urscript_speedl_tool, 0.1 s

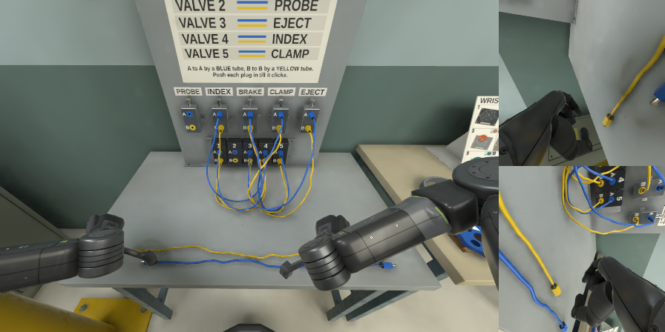R 258 498 242, 71 70 3, -5 0 100, 13, tips 17 27 106, 17 67 108, 7 43 74, -10 40 66, -21 39 59. L -423 500 242, -72 69 -7, 10 0 -99, 13, tips 17 -27 107, 18 -67 108, 7 -43 74, -10 -40 66, -21 -39 60. Base. Head 0 38. Camera 562, 0 66 75, 100 0 0

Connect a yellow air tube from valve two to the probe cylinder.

speedl(in_tool([0.023, -0.028, 0.059, 0.09, -0.01, 0.03]), a=5) # right
rq_move(221) # right
set_thumb([0.000, 0.000, 0.000]) # right
set_index([0.000, 0.000, 0.000]) # right
set_middle([0.000, 0.000, 0.000]) # right
set_ring([0.000, 0.000, 0.000]) # right
set_little([0.000, 0.000, 0.000]) # right
speedl(in_tool([0.034, 0.027, 0.045, 0.00, 0.00, 0.00]), a=5) # left
rq_move(220) # left
set_thumb([0.000, 0.000, 0.000]) # left
set_index([0.000, 0.000, 0.000]) # left
set_middle([0.000, 0.000, 0.000]) # left
set_ring([0.000, 0.000, 0.000]) # left
set_little([0.000, 0.000, 0.000]) # left
set_base([0.000, 0.000, 0.00])
set_head([0.00, 0.00])
